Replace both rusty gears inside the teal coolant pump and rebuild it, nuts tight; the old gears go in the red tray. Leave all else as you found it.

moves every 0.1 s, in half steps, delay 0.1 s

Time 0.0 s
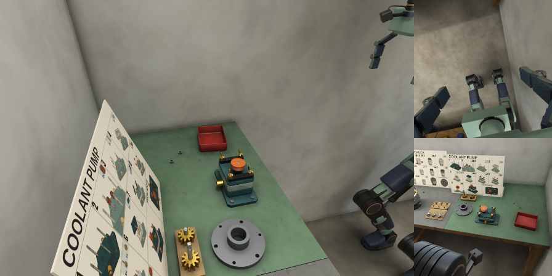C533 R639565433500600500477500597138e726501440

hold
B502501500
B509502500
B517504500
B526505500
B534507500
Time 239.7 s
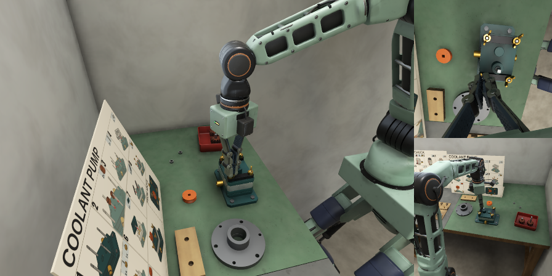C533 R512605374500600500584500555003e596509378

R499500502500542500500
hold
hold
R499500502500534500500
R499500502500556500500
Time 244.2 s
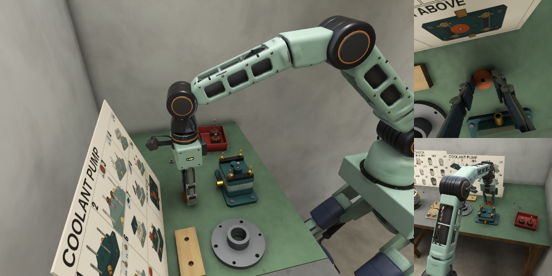C533 R484626374500600500472500596038e567530381

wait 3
R500496500
R500486500
R502458501500502500500
R508432503
R526412505500502500500
R547406511500504500500
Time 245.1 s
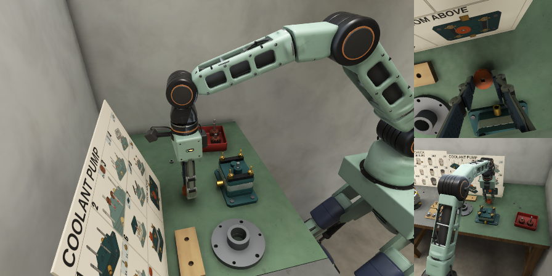C533 R484618374500600500473500596037e569527382

R573418516500504500500
R591440520
R603456522501502498500
R602470524501504498500
R582494519
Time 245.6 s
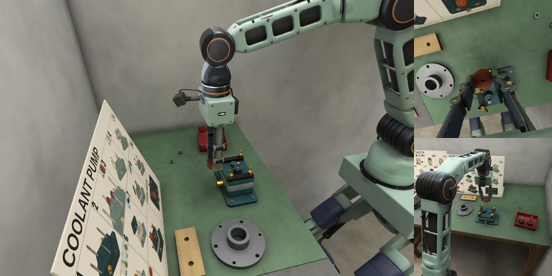C533 R505598378499600500476500597037e591511385

R557514514501502496500
R530516506501502496500
R510506501
hold
hold
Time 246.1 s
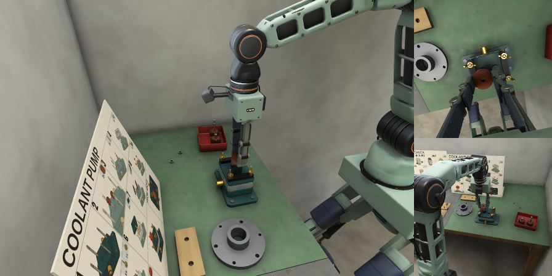C533 R518599381500600500478500598037e602505387

R499504502
R499506502500502500500
R500508500
R500508500
R500510500
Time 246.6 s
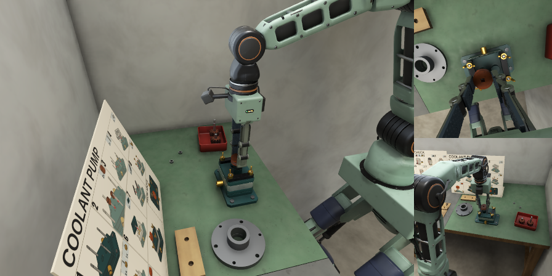C533 R518600381500600500479500598037e602506387

R500510500
hold
hold
hold
R500506500
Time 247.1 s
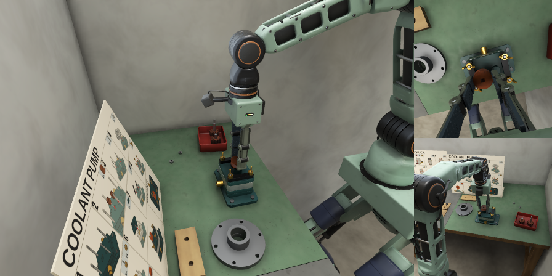C533 R518602381500600500479500598037e602506387

R500512500
R500512500
R500508500
R500504500
hold
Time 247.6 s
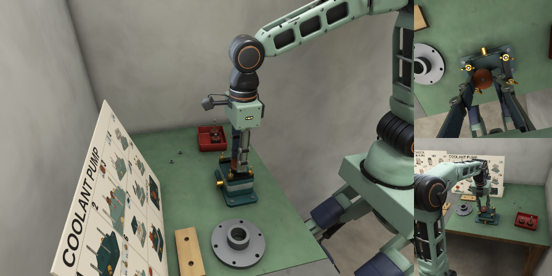C533 R518604381500600500479500598037e601506386

hold
R500502500500500500512
hold
hold
hold
hold
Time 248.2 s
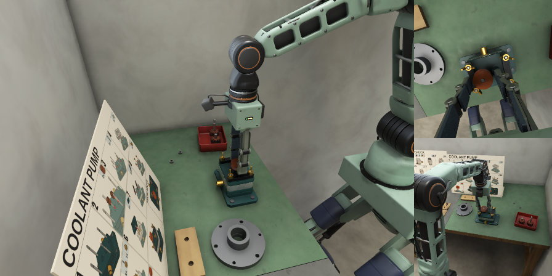C533 R518604381500600500479500598050e601506386

hold
R500486500
R504468501500500500540
R525434502500500500540
R545404504500500500540
R556404505500500500540
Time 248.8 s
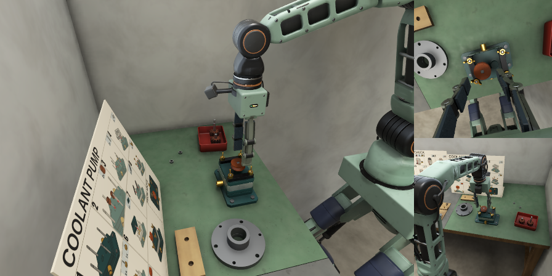C533 R521594381500600500479500598065e605505387

R553426506500500500540
R533460503501500498540
R513488500499500497539
hold
hold
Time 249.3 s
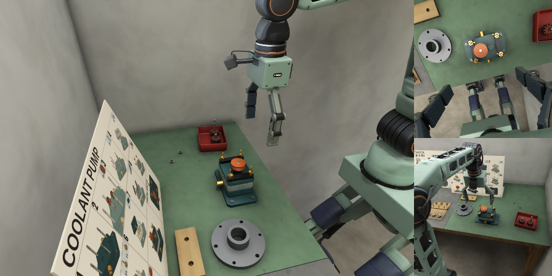C533 R530580382500600500479500598134e618501389

hold
hold
hold
hold
hold
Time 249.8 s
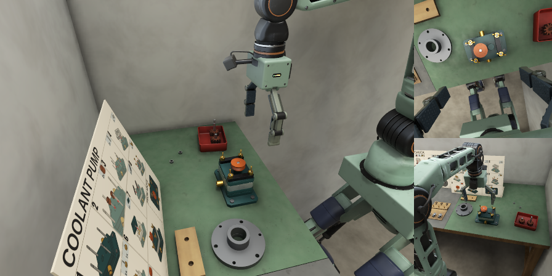C533 R530581382500600500479500598138e617501389

hold
hold
hold
hold
hold
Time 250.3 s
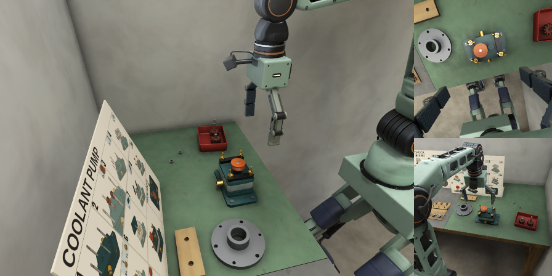C533 R530581382500600500479500598138e617501389

done
